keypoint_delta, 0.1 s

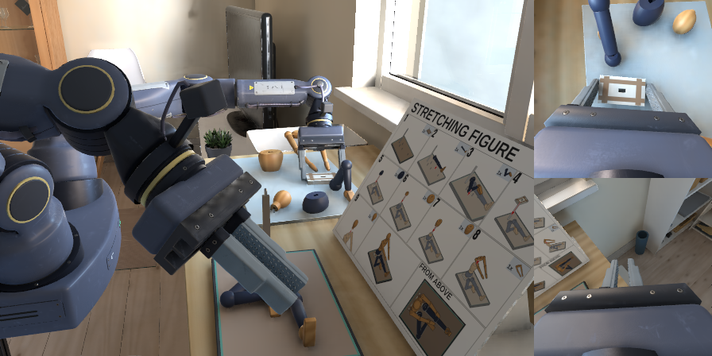R 10 233 332, 72 61 -32, -41 1 -91, 17. L 131 437 1094, 2 80 -61, -100 0 -4, 85. Base. Camera 462, -1 38 93, 100 2 0

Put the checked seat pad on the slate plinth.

R500500500 L500500500512500501489500500 B500500500
